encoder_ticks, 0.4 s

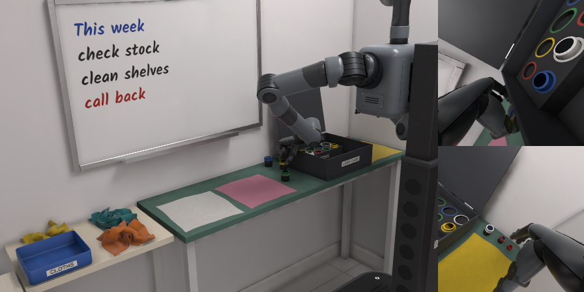R joints -2 -9 22 135 7 -95 -23, 424 -362 196, 0 0 -100, 100 0 0, 96, tips 17 -13 122, 29 106 123, 6 107 125, -18 107 121. L joints 65 50 -117 113 5 -76 107, 488 154 53, 14 34 -93, -99 8 -12, 17, tips 16 -23 123, 26 -69 125, 6 -44 66, -13 -41 58. Torso joints 718. Base. Camera -890 1463 740, 78 -54 -30, -58 -81 -5
2026,1941,2296,3579,2127,963,1791,96,17,-13,122,29,106,123,6,107,125,-18,107,121,2791,2622,718,3338,2104,1180,3269,17,16,-23,123,26,-69,125,6,-44,66,-13,-41,58,718,0,0,2048

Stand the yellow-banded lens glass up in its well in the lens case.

2027,1942,2296,3580,2127,961,1791,96,17,-13,122,29,106,124,6,107,125,-18,107,121,2864,2703,734,3467,2149,1151,3223,2,18,-37,120,25,-56,121,6,-44,64,-13,-42,57,717,0,0,2048
